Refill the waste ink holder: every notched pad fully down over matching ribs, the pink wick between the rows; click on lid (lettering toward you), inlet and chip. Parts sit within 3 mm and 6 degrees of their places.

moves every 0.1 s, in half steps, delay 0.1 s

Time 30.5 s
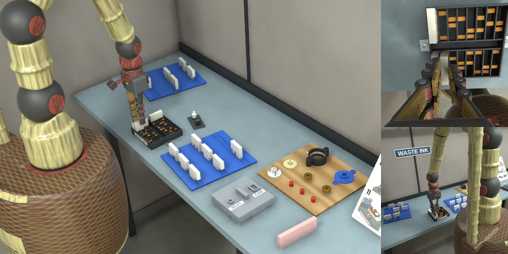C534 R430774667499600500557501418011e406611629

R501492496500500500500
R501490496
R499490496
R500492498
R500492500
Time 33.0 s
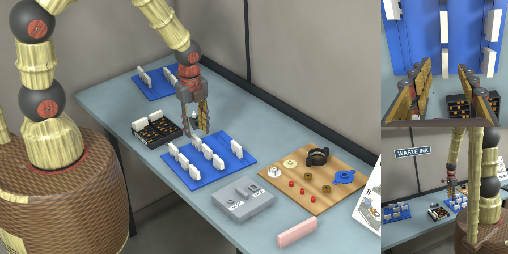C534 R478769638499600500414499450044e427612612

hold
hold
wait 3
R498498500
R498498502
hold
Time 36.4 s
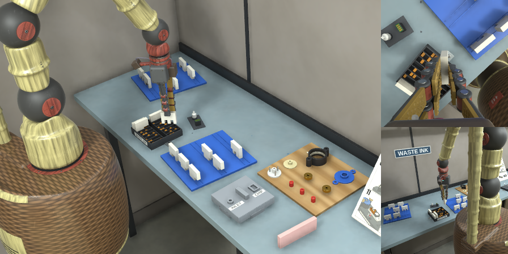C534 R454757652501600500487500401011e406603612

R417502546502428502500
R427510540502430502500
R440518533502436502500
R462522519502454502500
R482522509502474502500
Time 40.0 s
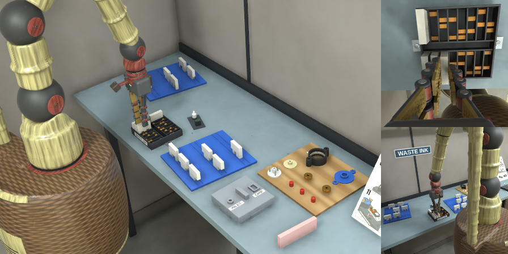C534 R433774664497600501558503418011e408611626

R501492496
R499490496
R498492498
R500490498
R501488496500502500500
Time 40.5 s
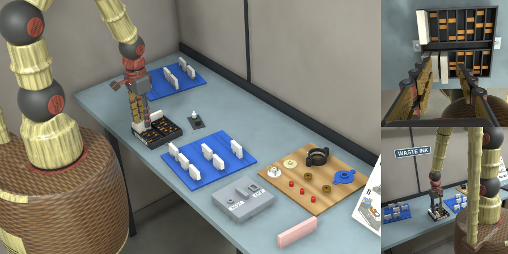C534 R433773664498600502558502418045e407610625

R506476493500510500500
R515468485500522500500
R539464469500542500500
R561472449500560500500
R580482437500570500500
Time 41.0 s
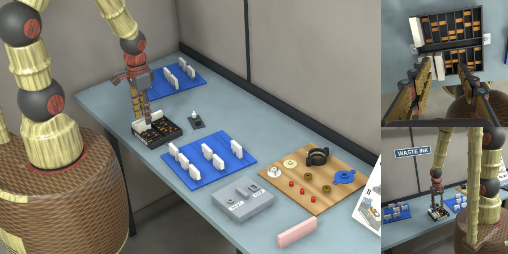C534 R436768662498600502545502411044e405607620

R588490430498572500500
R592494429498574500500
R592498429496574499500
R590498427496574499500
R590498427496574497500
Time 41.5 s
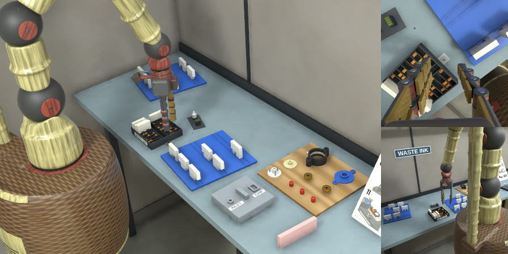C534 R458765645499600502484502401044e414606613

R590498427498576498500
R588500428498574500500
R581506435498572500500
R568512446496566499500
R546518464496550499500
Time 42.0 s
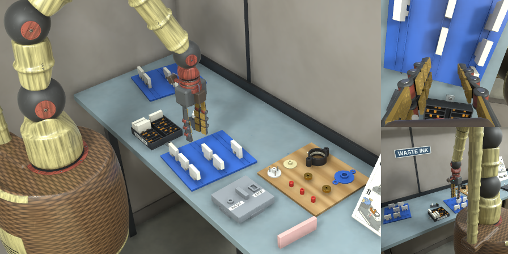C534 R480766628499600502428501431044e426609606

R524518480498530498500
R506512493498512498500
R498504498
hold
hold
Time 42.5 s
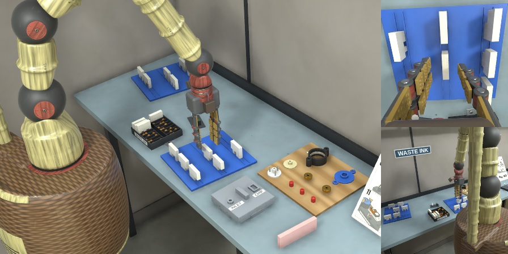C534 R487770623500600500413500451044e432613605

hold
hold
R496496501
hold
R496496501
hold
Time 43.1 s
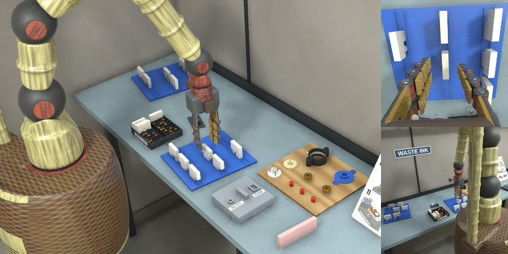C534 R486770623500600500413500451044e432613605

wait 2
R496508499500500500463
R496520501
R496526501
R498520500
hold
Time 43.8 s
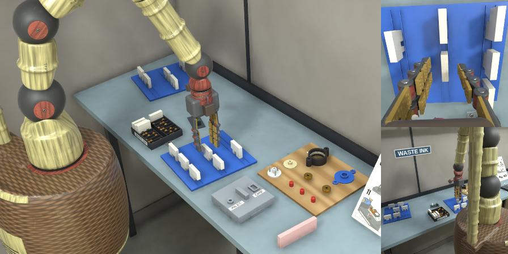C534 R486773624500600500413500451044e434615606

hold
R498496500
hold
hold
hold
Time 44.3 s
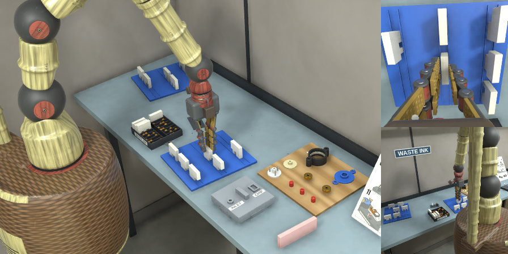C534 R486775623500600500413500451014e435616606

hold
R498480500
R496460501500498500504
R493434505500486498500
R485424511500468500500
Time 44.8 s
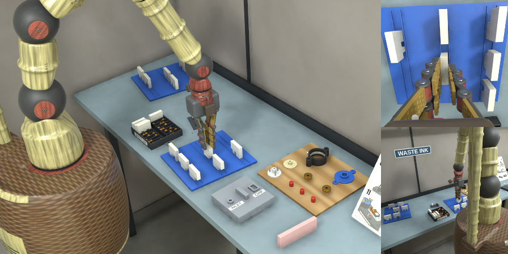C534 R486772624500600500413500450011e433614606

R472426535500450500500
R454444558500436502500
R439466579500430500500
R431484590500428500500
R426496593500428502500
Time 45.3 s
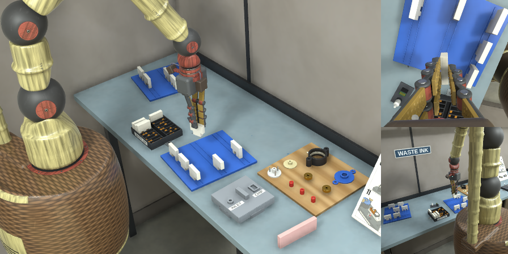C534 R478757634501600500442501418011e419605607

R428498594502428502500
R426498591502428502500
R426498591502430502500
R426500591502428502500
R428502592502428502500
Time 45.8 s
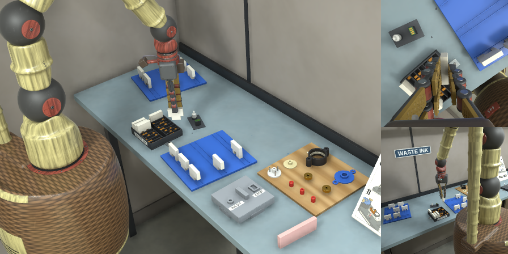C534 R460756657501600499500499400011e411604615

R434508585502430502500
R443514572502436502500
R462524547502454502500
R479526524502472500500
R494518507504488501500
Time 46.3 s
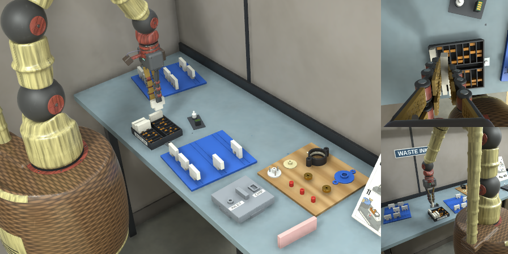C534 R445759677500600499553499415011e407607626

hold
hold
hold
hold
hold
